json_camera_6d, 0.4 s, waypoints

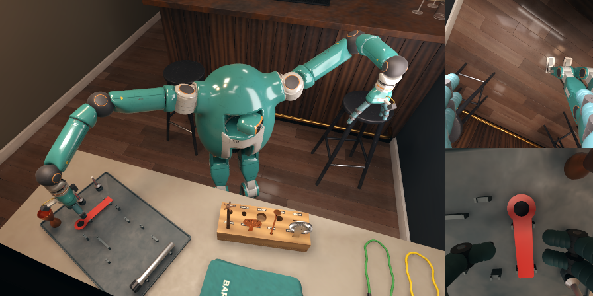R -568 248 1041, 0 67 74, -79 -46 42, 46, tips 0 -32 130, 12 31 131, -12 31 131. L 587 -123 1076, 1 65 76, -98 15 -12, 126, tips 0 75 145, 12 -74 147, -12 -74 147. Base. Camera 1048, -1 -65 -76
{"right": {"position": [-0.568, 0.248, 1.041], "rotation": [-0.619, 0.581, -0.529, -0.786, -0.457, 0.417], "gripper": 0.046, "thumb": [0.000, -0.032, 0.130], "index": [0.012, 0.031, 0.131], "middle": [-0.012, 0.031, 0.131]}, "left": {"position": [0.587, -0.123, 1.076], "rotation": [0.192, 0.743, -0.641, -0.981, 0.152, -0.118], "gripper": 0.126, "thumb": [0.000, 0.075, 0.145], "index": [0.012, -0.074, 0.147], "middle": [-0.012, -0.074, 0.147]}, "base": [0.000, 0.000, 0.000]}

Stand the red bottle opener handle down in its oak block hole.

{"right": {"position": [-0.553, 0.262, 1.104], "rotation": [-0.603, 0.604, -0.521, -0.797, -0.446, 0.407], "gripper": 0.046, "thumb": [0.000, -0.032, 0.130], "index": [0.012, 0.031, 0.131], "middle": [-0.012, 0.031, 0.131]}, "left": {"position": [0.588, -0.123, 1.076], "rotation": [0.192, 0.744, -0.640, -0.981, 0.152, -0.118], "gripper": 0.126, "thumb": [0.000, 0.075, 0.145], "index": [0.012, -0.074, 0.147], "middle": [-0.012, -0.074, 0.147]}, "base": [0.000, 0.000, 0.000]}
